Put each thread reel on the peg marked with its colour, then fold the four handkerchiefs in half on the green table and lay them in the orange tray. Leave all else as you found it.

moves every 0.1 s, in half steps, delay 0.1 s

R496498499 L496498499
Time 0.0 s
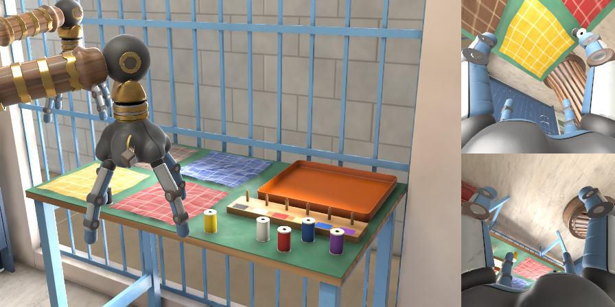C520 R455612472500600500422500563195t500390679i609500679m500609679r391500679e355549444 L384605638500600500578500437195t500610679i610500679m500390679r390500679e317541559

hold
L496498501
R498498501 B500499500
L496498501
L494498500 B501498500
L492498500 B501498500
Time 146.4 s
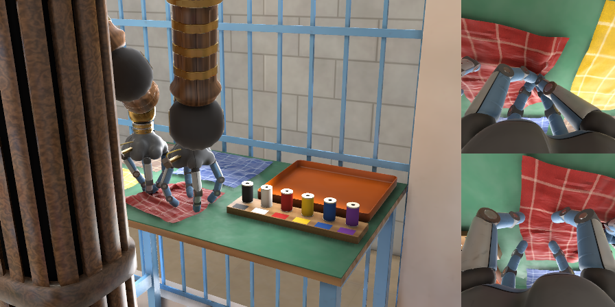C520 R471661593500600500476500597080t500450679i550500679m500550679r450500679e482575490 L436660613500600501403500476000t500501680i515499668m507489674r489490683e446556514

R499506498
R499504498
Rt500503500i497500500m500497500r503500500
Rt500505500i495500500m500495500r505500500
Rt500505500
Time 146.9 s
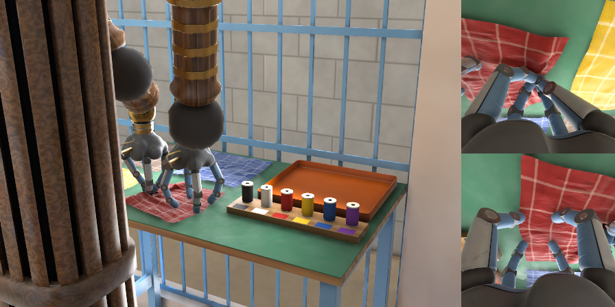C520 R471661593500600500476500597075t500453679i550500679m500548679r451500679e482575490 L436660613500600501403500476000t500501680i515499668m507489674r489490683e446556514

Rt500505500i494500500m500495500r506500500
Rt500505500i494500500m500495500r501500500
Rt500505500i494500500m500495500
Rt500505500i498500499m500495500
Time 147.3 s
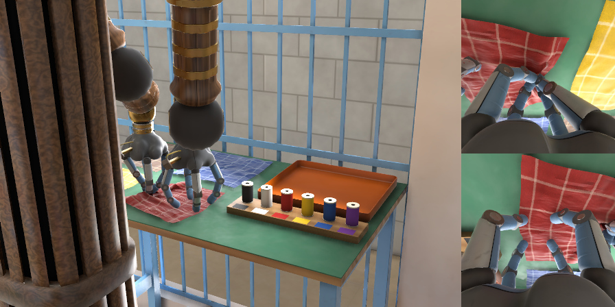C520 R470661593500600500476500597063t500459679i546500680m500542679r451500680e482575490 L436660613500600501403500476000t500501680i515499668m507489674r489490683e446556514

Rt500505500m500495500
Rt500505500m500495500
Rt500505500m500495500
Rt500505500m500495500
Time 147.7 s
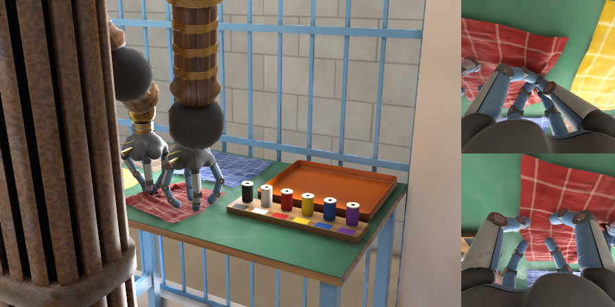C520 R471661593500600500476500597051t500466679i545500679m500536679r451500679e482575490 L436660613500600501403500476000t500501680i515499668m507489674r489490683e446556514

Rt500505500m500495500
Rt500505500m500494500
Rt500505500m500498499
Rt500505500
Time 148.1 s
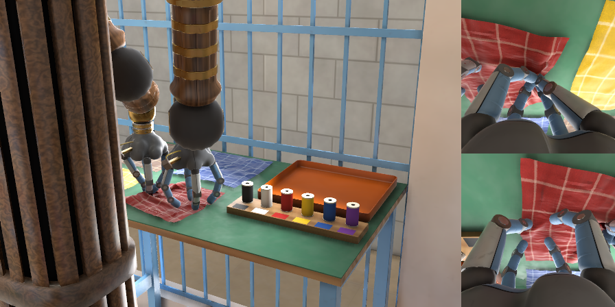C520 R470661593500600501476499597043t500472679i545500679m499534680r452500679e482575490 L436660613500600501403500476000t500501680i515499668m507489674r489490683e446556514

Rt500505500
R499504498t500506500
Rt500506500
Rt500507499
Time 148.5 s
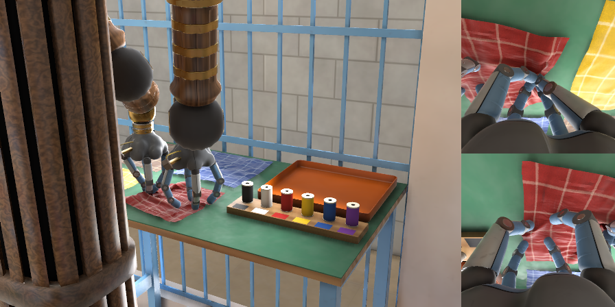C520 R471661592500600500476500597037t500476680i545500679m500533679r452501679e482575490 L436660613500600501403500476000t500501680i515499668m507489674r489490683e446556514

Rt500507499
Rt500508499
Rt500506499
Rt500506499
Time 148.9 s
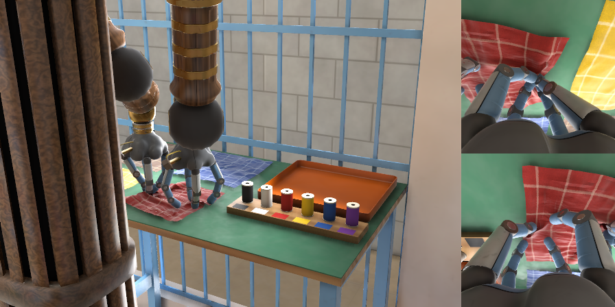C520 R471661592500600500476501597030t500484679i545500679m500533679r452500679e482575491 L436660613500600501403500476000t500501680i515499668m507489674r489490683e446556514

Rt500506499
Rt500505500
Rt500504500
Rt500505500
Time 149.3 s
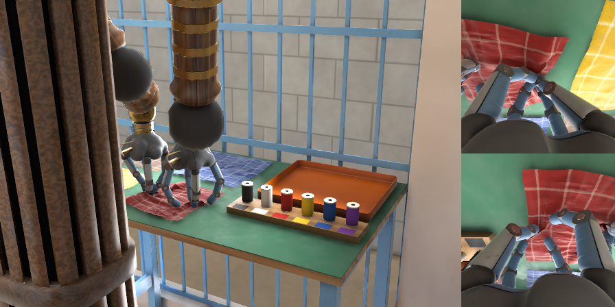C520 R471661593501600500476500597023t500491679i545500679m500533678r452499679e482575490 L436660613500600501403500476000t500501680i515499668m507489674r489490683e446556514

Rt500505500
Rt500506500
Rt500506500r501501500
Rt500511493i485500495m500486494r516500495
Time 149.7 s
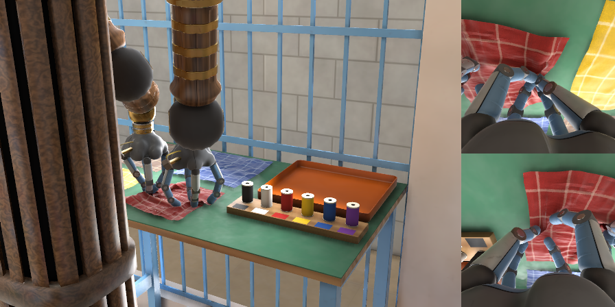C520 R471661592500600500476500597019t500494681i545500679m500533678r452500679e482575490 L436660613500600501403500476000t500501680i515499668m507489674r489490683e446556514

Rt500520486i471500489m500473487r530500489
Rt500522482i465500483m500466481r536500483
Rt500518489i475500488r525500488
Rt500520490i488500495m500473485r512500495
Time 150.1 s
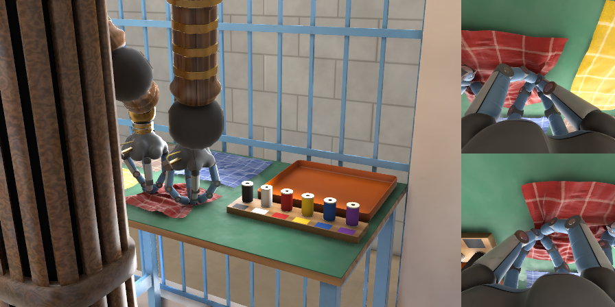C520 R471662593500600500476500597000t500505674i516500667m499522674r482500668e482575491 L436660613500600501403500476000t500501680i515499668m507489674r489490683e446556514

hold
Rt500519487i491499496m501469481r510499496
Rm500467480
Ri490498495
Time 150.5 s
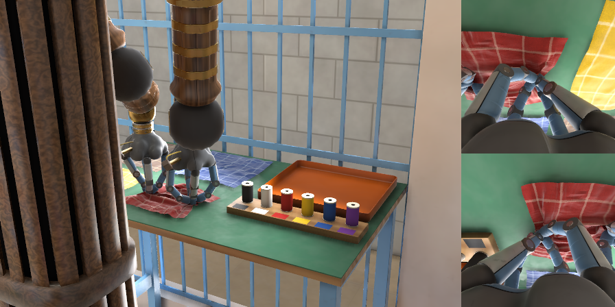C520 R471661593500600500476500597000t500506676i515502669m500523678r483501669e482575490 L436660613500600501403500476000t500501680i515499668m507489674r489490683e446556514

Rr510498495
hold
Rt500520486
R499498498 L503508497
R499494498 L503504497
R498490501 L503500497
R499486498 L503494497
R499484498 L501488498
